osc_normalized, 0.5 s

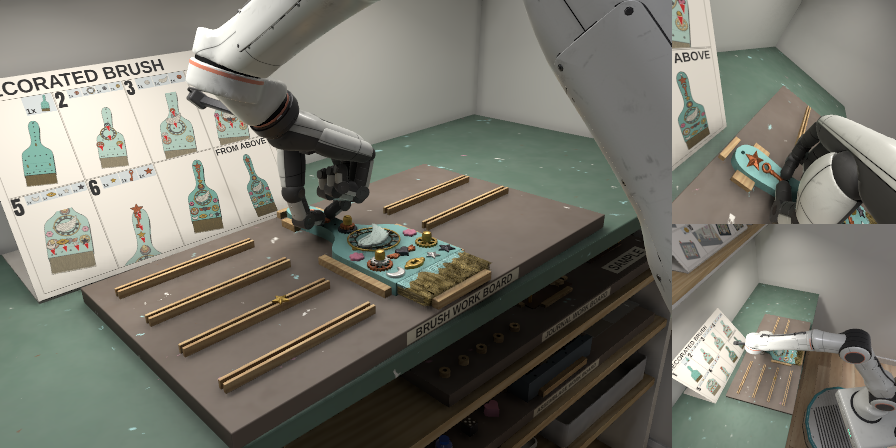R 588 -393 838, -4 -4 -100, -34 -94 5, 0, tips 24 54 155, 26 80 157, 9 64 89, -14 61 79, -31 59 72. Base. Camera 183 320 1205, 44 -80 -41, -89 -46 -4

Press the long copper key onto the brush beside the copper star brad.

[0.020, 0.007, 0.008, 0.000, 0.000, 0.000, 1.00, 0.009, -0.004, -0.003, 0.000, 0.000, 0.000, 0.000, 0.000, 0.000, 0.000, 0.000, 0.000, 0.000, 0.000, 0.000, 0.000, 0.000, 0.000]
